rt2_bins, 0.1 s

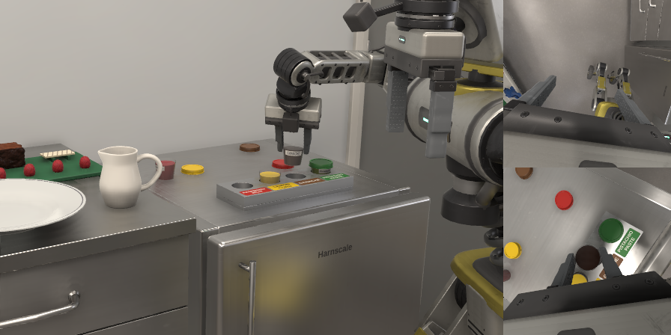R 210 -476 95, -16 -44 -88, -93 37 -2, 45. L 271 299 310, 0 0 -100, 0 -100 0, 110. Base. Camera 631 1137 516, -19 -94 -27, -98 19 3

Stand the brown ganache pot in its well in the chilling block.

0 127 128 128 128 128 128 156 128 128 128 128 128 128 0 128 128 128
